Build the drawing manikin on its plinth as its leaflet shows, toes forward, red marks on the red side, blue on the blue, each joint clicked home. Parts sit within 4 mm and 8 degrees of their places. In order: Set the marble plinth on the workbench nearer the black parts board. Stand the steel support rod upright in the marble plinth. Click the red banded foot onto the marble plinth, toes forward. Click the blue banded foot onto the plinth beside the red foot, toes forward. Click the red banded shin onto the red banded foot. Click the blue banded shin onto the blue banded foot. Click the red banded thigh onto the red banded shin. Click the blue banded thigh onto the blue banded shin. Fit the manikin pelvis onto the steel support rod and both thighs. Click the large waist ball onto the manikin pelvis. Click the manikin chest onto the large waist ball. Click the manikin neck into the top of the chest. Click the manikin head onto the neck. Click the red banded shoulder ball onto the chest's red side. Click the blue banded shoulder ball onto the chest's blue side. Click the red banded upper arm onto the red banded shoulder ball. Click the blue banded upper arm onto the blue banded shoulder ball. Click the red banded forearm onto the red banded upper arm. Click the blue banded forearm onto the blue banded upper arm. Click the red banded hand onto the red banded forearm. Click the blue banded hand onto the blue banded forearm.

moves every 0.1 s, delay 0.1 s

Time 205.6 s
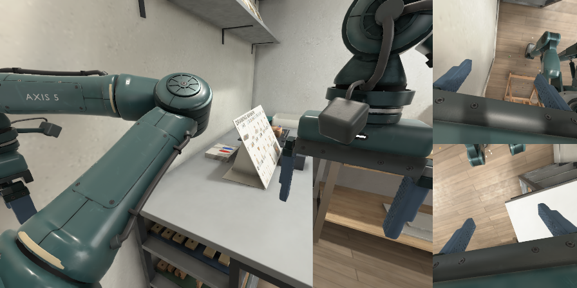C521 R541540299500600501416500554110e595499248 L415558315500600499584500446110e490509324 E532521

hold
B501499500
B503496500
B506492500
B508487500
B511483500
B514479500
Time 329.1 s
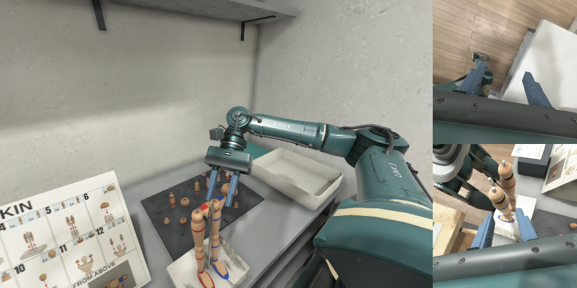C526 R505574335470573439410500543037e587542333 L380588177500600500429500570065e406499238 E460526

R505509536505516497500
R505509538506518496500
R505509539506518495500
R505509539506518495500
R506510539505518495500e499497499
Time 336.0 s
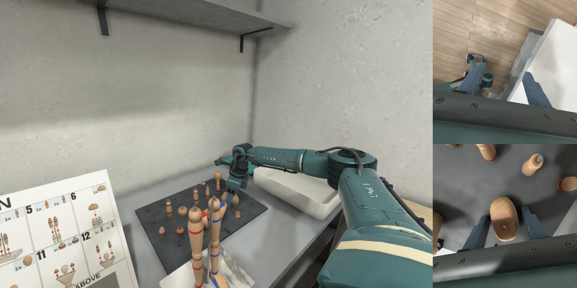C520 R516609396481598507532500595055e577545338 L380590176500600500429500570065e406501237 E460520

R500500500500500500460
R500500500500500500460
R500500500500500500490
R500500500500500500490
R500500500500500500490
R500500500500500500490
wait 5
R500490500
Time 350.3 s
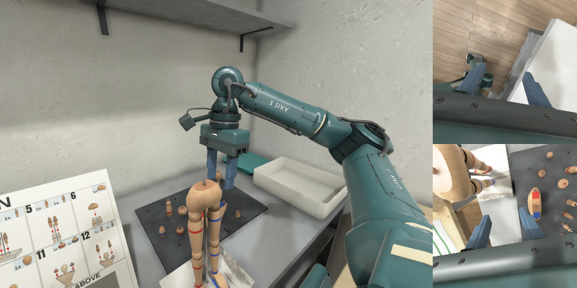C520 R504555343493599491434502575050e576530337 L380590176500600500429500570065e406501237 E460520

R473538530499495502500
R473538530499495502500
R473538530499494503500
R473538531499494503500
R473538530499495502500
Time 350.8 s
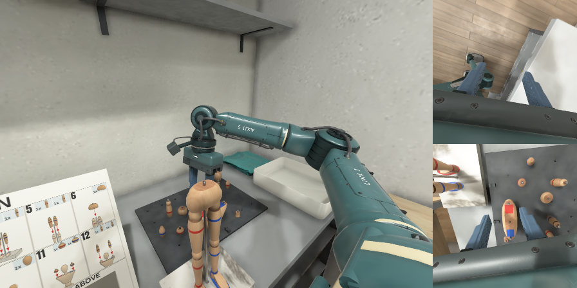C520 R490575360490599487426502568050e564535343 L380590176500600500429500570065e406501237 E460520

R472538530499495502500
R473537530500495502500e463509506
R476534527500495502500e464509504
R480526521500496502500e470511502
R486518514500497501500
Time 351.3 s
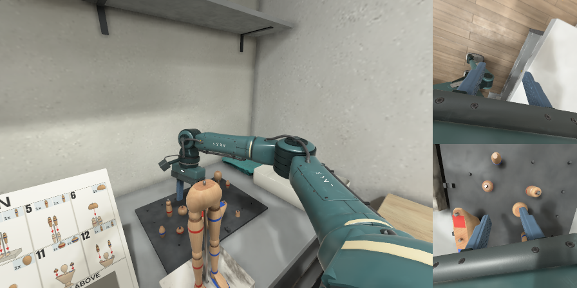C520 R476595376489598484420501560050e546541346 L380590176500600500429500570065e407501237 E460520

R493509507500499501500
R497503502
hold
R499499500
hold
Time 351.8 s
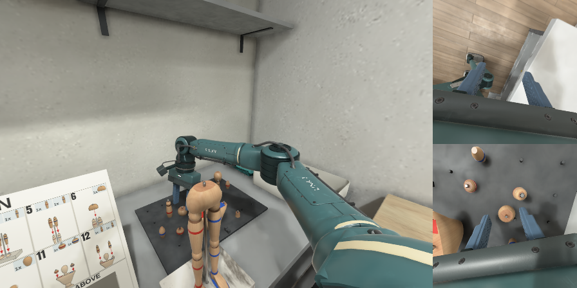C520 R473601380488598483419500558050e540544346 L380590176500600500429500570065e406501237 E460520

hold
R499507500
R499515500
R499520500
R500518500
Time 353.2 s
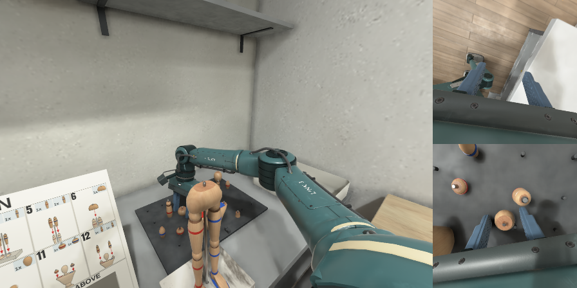C520 R472609381488598483419500558050e539548346 L380590176500600500429500570065e406501237 E460520

hold
R500500500500500500460
R500500500500500500463
hold
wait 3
R500489500
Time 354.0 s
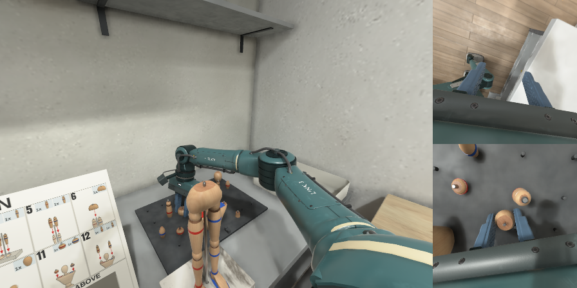C520 R472609381488598483419500558031e539548346 L380590176500600500429500570065e406501237 E460520

R500477499
R502463495500502500500
R505454489500505500500
R509453480500509499500
R513455473500513499500
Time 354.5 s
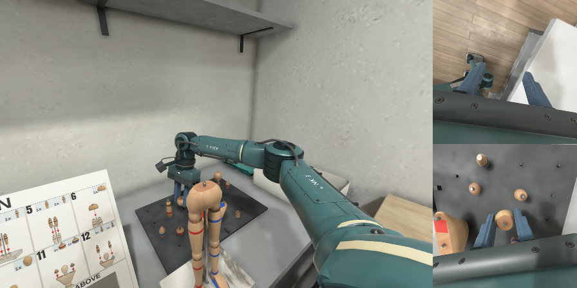C520 R473594378487598484421500561031e543542346 L380590176500600500429500570065e406501237 E460520

R515457469499515500500
R515458467499516500500
R515458466499516499500e525483493
R515458466500515499500e523482492
R516458466500515500500
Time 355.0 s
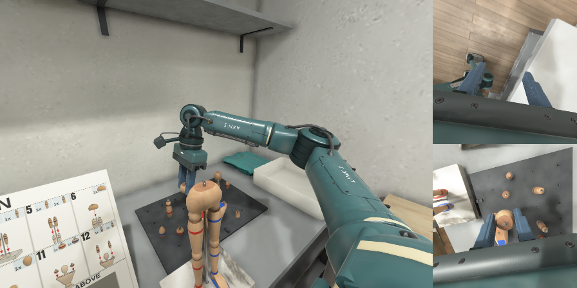C520 R481570361484598488440500580031e559533344 L380590176500600500429500570065e406501237 E460520

R516459466499516500500
R516459467499516500500
R515458466499516499500
R515458466499516499500
R515459467500515500500
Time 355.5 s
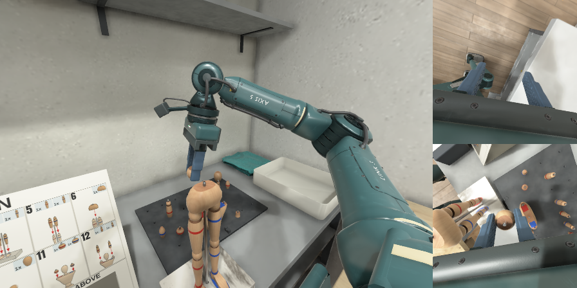C520 R490548343481598493467500594031e568525339 L380590176500600500429500570065e406501237 E460520

R516459467500515500500e506479490
R515461468499515499500
R512470472499513499500
R510483477500510500500
R508501484500507500500
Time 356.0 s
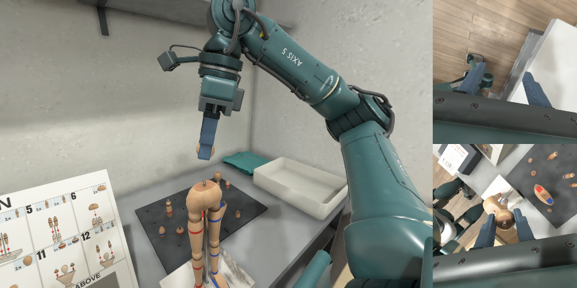C520 R498527325480598499494500600031e570515335 L380590176500600500429500570065e406501237 E460520

R506515490500505500500
R503522495499503500500
R500521498
R500513500
hold
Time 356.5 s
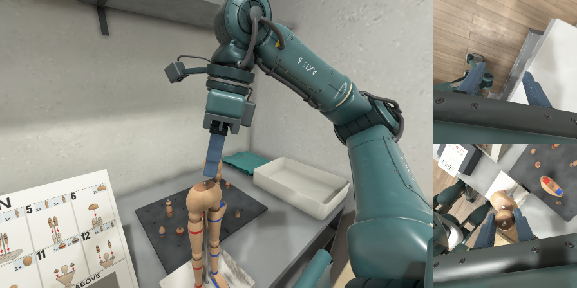C520 R500534320480598500503500600031e575518334 L380590176500600500429500570065e406501237 E460520

hold
hold
R494502499
R488504499
R490506500499500499500
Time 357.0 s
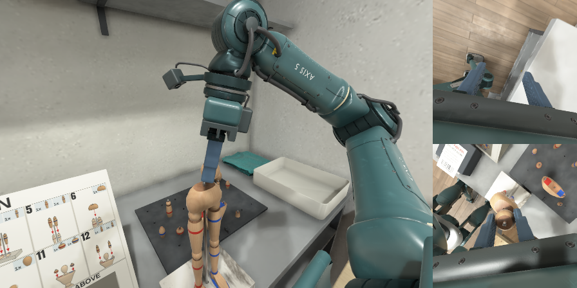C520 R498535320480598500503500600031e574518335 L380590176500600500429500570065e406501237 E460520

R495506500499500500500
R499506500
R500506500
R500504500
hold
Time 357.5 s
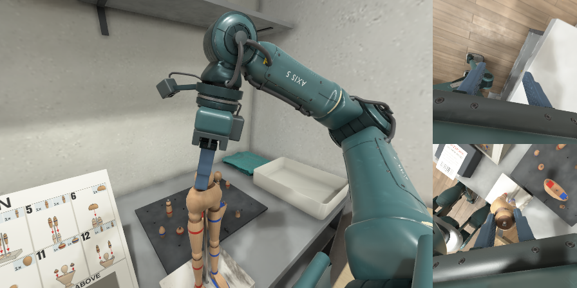C520 R496539320480598499503501600031e573519336 L380590176500600500429500570065e406501237 E460520

hold
R500504500
R500508500e504500498
R500509500e504501498
R500511500
R500512500
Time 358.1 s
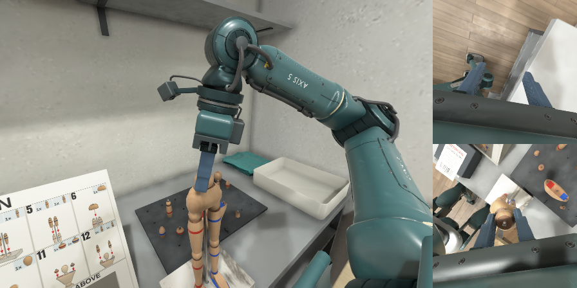C520 R496540320479598500503501600031e574519335 L380590176500600500429500570065e406501237 E460520

hold
hold
R500507500
R500502500
R500499500
R500496500
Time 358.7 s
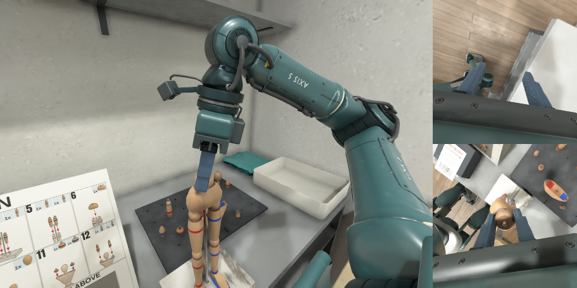C520 R496539320479598500503501600031e574518335 L380590176500600500429500570065e406501237 E460520

hold
hold
hold
R500496500499500500511
hold
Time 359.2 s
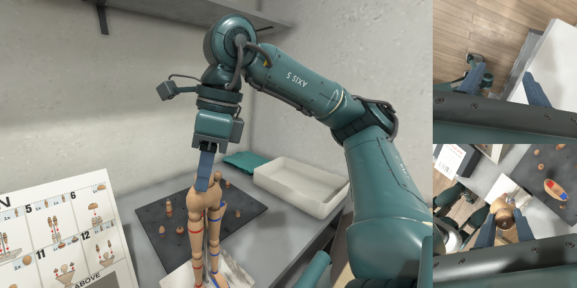C520 R496539320479598500503501600036e573518335 L380590176500600500429500570065e407501237 E460520

hold
hold
hold
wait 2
R509497500
R518493501
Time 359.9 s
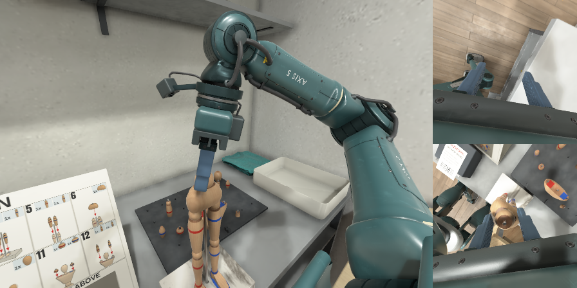C520 R497538320480598499503502600042e574518335 L380590176500600500429500570065e406501237 E460520

R521491505501498501500
R518493512500497501500
R510495523500495501500
R501499533500492502517
R495503540500490503500
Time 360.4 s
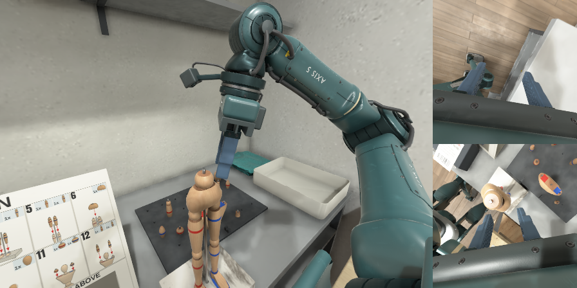C520 R505535325478598498498501600042e579522333 L380590176500600500429500570065e406501237 E460520

R493509543500489504500
R493519542500487505500e503511502
R494530538499486505500
R495538532499487504500
R496544526499487504500
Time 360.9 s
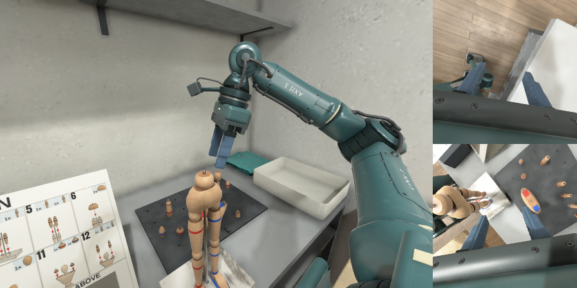C520 R502543347472596491475501597059e580528335 L380590176500600500429500570065e406501237 E460520

R497547522499488505500
R497548519499488505500
R497548518499488504500
R497548517499488503500
R498546517499489504500e496508503
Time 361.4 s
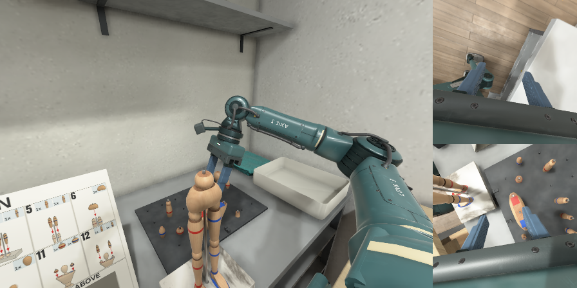C520 R500568359468593482453501588059e582538336 L380590176500600500429500570065e406501237 E460520

R498542516498490504500
R499532512499492503500
R499521508499494501500
R500511504
hold
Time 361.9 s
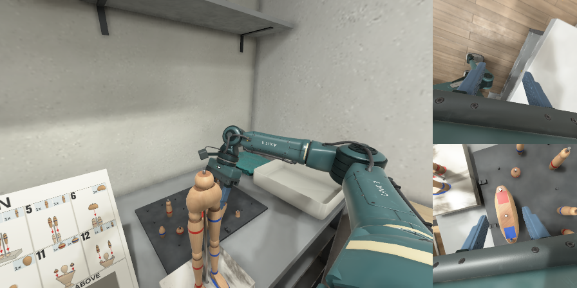C520 R500588367467591474438501579059e578542338 L380590176500600500429500570065e406501237 E460520

hold
hold
R498505498
R497512496500501500500
R497518497
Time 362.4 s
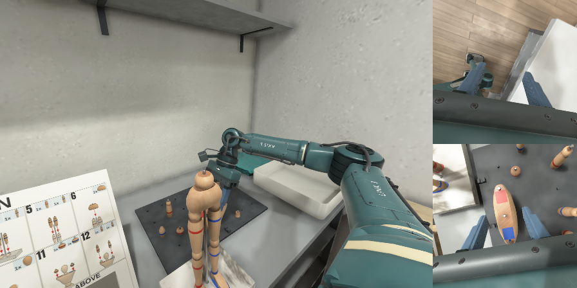C520 R499590367468591473438501578059e578542338 L380590176500600500429500570065e406501237 E460520

R499521498
R500521499
R500517500
R500510500
R500504500
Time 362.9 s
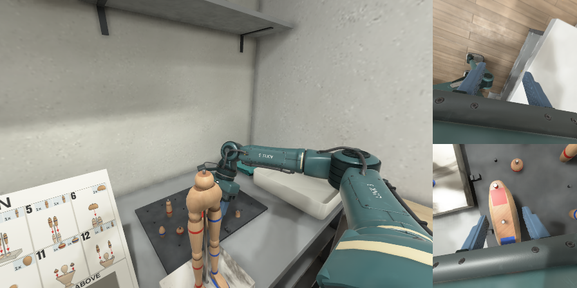C520 R499600366467591473439501579059e578545338 L380590176500600500429500570065e406501237 E460520

R500501500
R500500500500501500460
R500500500500501500460
R500500500500500500460
R500500500500499500460
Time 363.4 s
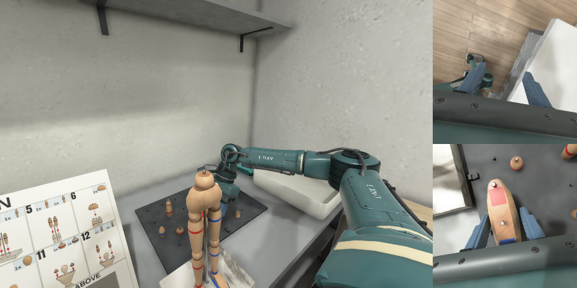C520 R498601366467591474439501579044e578545338 L380590176500600500429500570065e406501237 E460520

R500500500500500500490
R500500500500500500490
R500500500500500500490
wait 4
R500489500
R500477500
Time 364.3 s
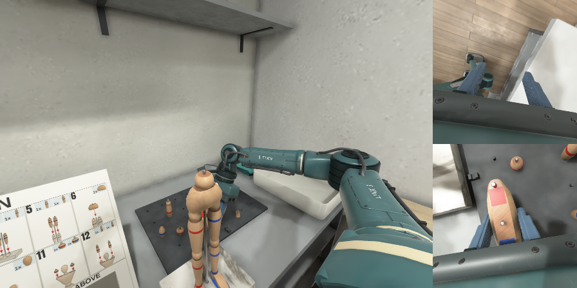C520 R499601366467591474439501579042e578545338 L380590176500600500429500570065e406501237 E460520

R499463499
R500452497
R502447493e502485498
R504447488e505484496
R507449482
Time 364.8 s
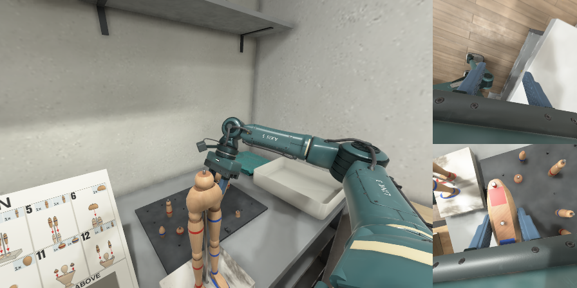C520 R499577364467591474439501579042e579540337 L380590176500600500429500570065e406501237 E460520

R509451476500499500500
R510454471
R511457467
R512458465
R513459464
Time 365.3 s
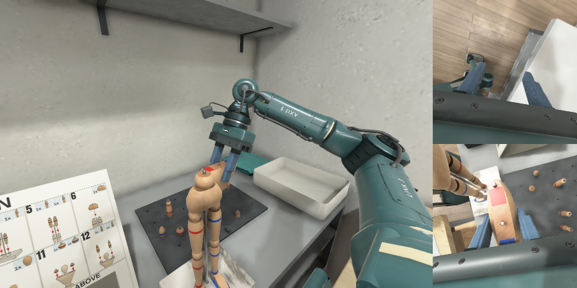C520 R505550346467591474439500579042e584534334 L380590176500600500429500570065e406501237 E460520

R513460463
R513460463
R513460464
R512461465e499485497
R510465468e498484497
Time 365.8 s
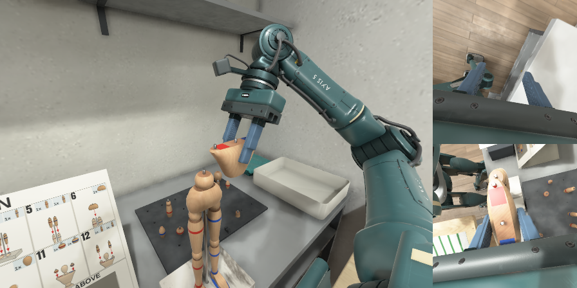C520 R512530328467591474439500579042e585530332 L380590176500600500429500570065e406501237 E460520

R507470472500499500500e495485499
R500481480e494488500
R492492489
R486501496
R484506500
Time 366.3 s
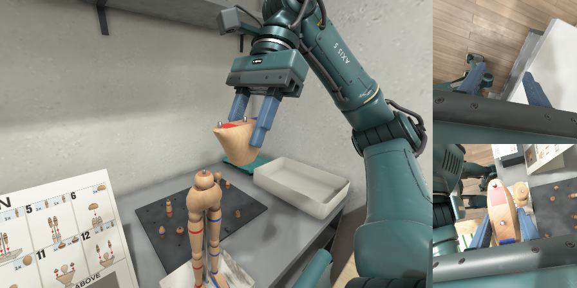C520 R512519317467591474438500578042e583523332 L380590176500600500429500570065e406501237 E460520

R489505501
hold
R500500500
hold
R498500500
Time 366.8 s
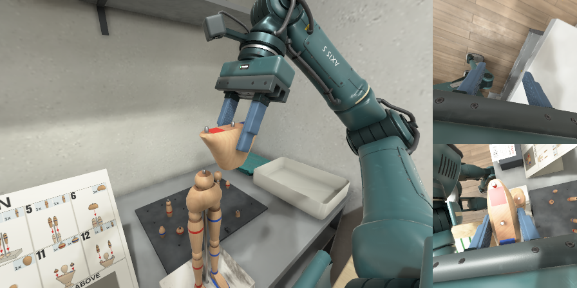C520 R508521317467591474438500578042e581523333 L380590176500600500429500570065e406501237 E460520

R489500501
R480501502499500500500
R475502502
R475503502
R483503501500501501500
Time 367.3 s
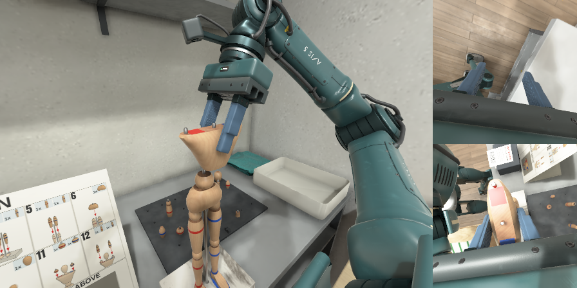C520 R500522318468591473438501578042e576520334 L380590176500600500429500570065e406501237 E460520

R493504500
R500505500
R501506500
R500504500
hold
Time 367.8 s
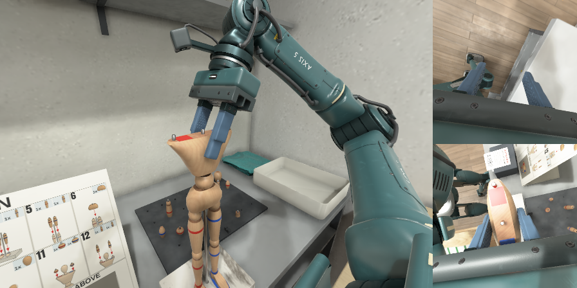C520 R496525318467590473438501579042e574521335 L380590176500600500429500570065e406501237 E460520

hold
R500504500
R500508500
R500509500
R500512500
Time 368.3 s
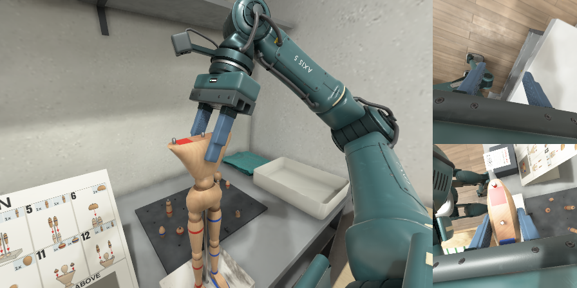C520 R496526319466590473438500579042e575522336 L380590176500600500429500570065e406501237 E460520

hold
hold
R499507500
R499502500
R500499500
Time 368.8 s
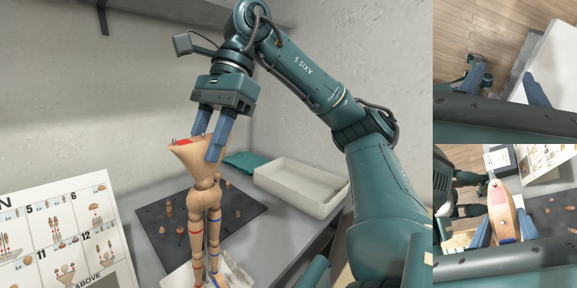C520 R496526319466590473438500579042e575522336 L380590176500600500429500570065e406501237 E460520

R500496500
hold
hold
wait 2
R500496500500500500510
hold
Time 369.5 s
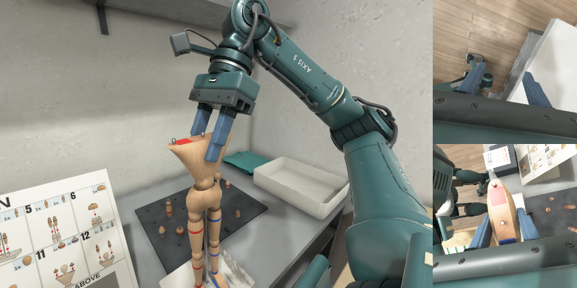C520 R496526318467590473438501579042e574521336 L380590176500600500429500570065e406501237 E460520

hold
hold
hold
hold
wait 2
R507497506
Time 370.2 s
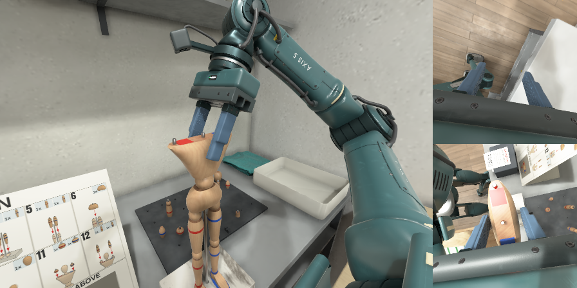C520 R496525319467590473438501579052e574521336 L380590176500600500429500570065e406501237 E460520

R516493513
R525493522500499501500e515504494
R530497529499499501480
R528506532498498502500
R522518532497497503500
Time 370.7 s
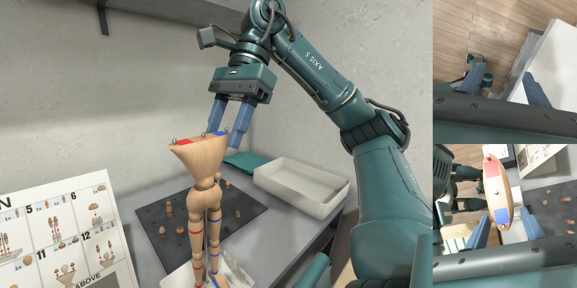C520 R506522327466590472438500578049e580524334 L380590176500600500429500570065e406501237 E460520

R516531530496497504500
R511540529496496505500
R507545528495495506500
R505546527495496506500
R505546526495496505500
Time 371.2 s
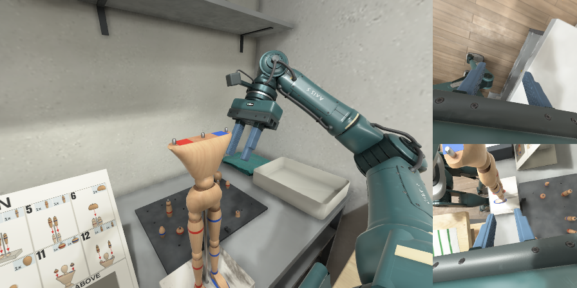C520 R515540344461584463432501573032e588535331 L380590176500600500429500570065e406501237 E460520

R505545526495496505500
R506546526495496505500
R506545526495496505500
R505545526495495505500
R505546526495495505500e486504509
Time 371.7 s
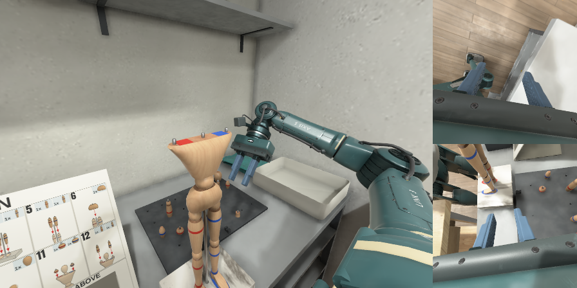C520 R518565358456575451426501568032e590542331 L380590176500600500429500570065e406501237 E460520

R505545526495496505500e482504511
R506544526495496504500
R506544525495496504500
R505540523496496504500
R503531518497497503500
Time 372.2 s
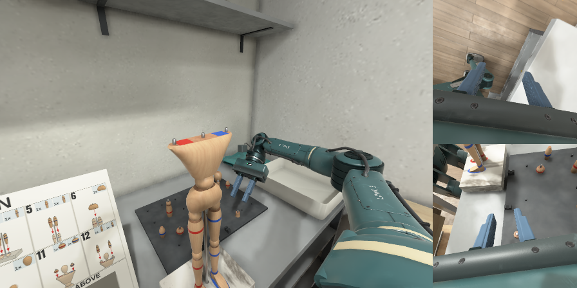C520 R521590373454566440421501561032e578546338 L380590176500600500429500570065e406501237 E460520

R502521512498498502500
R501511506499499501500
R500503502
hold
hold
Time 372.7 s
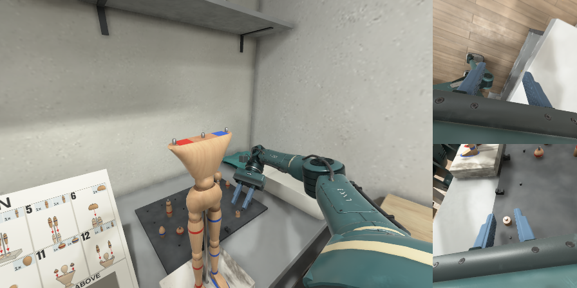C520 R522600379454561436419500558032e566552343 L380590176500600500429500570065e406501237 E460520

R498506497
R497512494
R497516495
R498517497
R499511499
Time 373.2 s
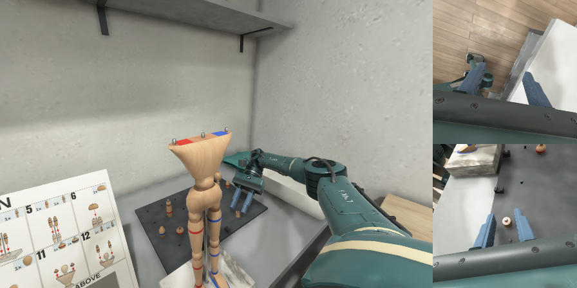C520 R521605377454562436419500558032e567554342 L380590176500600500429500570065e406501237 E460520

R500505500
R500501500
hold
hold
R500500500500500500467
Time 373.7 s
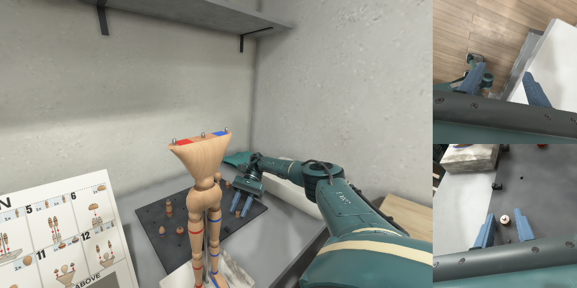C520 R521607377454562436419500558032e567555342 L380590176500600500429500570065e406501237 E460520

hold
hold
hold
hold
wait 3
R500489500
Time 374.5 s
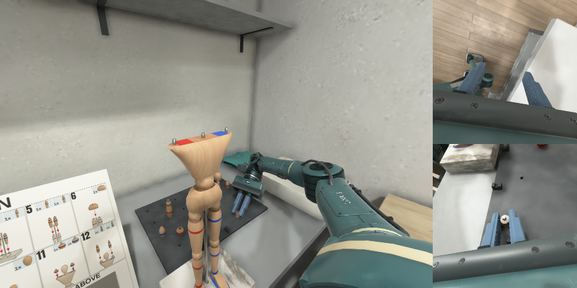C520 R521607377454562436419500558015e567555342 L380590176500600500429500570065e406501237 E460520

R499477499
R498466492
R496459485500501500500
R495455480e528481489
R494452476499501500500
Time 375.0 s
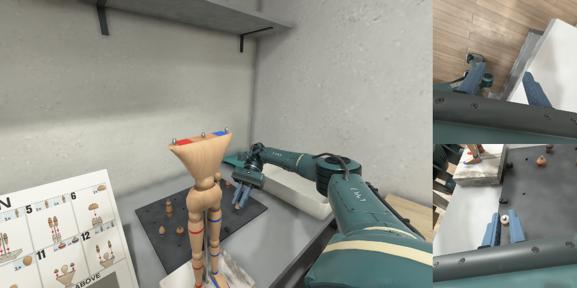C520 R520594373454562437419500559015e574549340 L380590176500600500429500570065e406501237 E460520

R494451475499502500500
R494451475
R494451475499501500500
R493451475499501500500
R493451475499502501500
